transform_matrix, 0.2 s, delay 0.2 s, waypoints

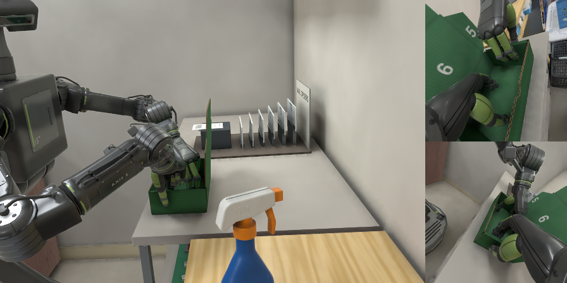R 440 -132 863, 0 10 -100, 5 99 10, 13, tips 15 33 124, 24 60 125, 6 61 125, -10 42 56, -22 42 51. L 465 -3 837, 0 0 -100, -69 73 0, 69, tips 16 -6 125, 24 -90 125, 7 -91 125, -10 -41 64, -22 -40 58. Base. Camera 606 -1010 1272, -4 96 -29, 100 3 -7
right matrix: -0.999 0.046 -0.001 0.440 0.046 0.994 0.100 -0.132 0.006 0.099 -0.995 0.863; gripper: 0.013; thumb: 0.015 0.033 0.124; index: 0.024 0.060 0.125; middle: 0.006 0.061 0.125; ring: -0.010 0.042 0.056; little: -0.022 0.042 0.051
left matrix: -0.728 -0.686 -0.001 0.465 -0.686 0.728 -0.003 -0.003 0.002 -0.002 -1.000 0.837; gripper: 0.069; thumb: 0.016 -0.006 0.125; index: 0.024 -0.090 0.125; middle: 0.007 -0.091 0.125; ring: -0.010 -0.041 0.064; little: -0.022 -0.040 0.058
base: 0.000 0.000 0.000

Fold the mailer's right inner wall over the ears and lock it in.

right matrix: -0.999 0.045 0.009 0.440 0.045 0.946 0.322 -0.133 0.006 0.322 -0.947 0.864; gripper: 0.000; thumb: 0.019 0.066 0.107; index: 0.021 0.043 0.118; middle: 0.005 0.045 0.117; ring: -0.011 0.043 0.056; little: -0.021 0.041 0.052
left matrix: -0.727 -0.687 -0.002 0.462 -0.687 0.727 -0.002 0.001 0.003 0.000 -1.000 0.821; gripper: 0.071; thumb: 0.015 -0.004 0.125; index: 0.023 -0.089 0.125; middle: 0.006 -0.090 0.126; little: -0.021 -0.040 0.059
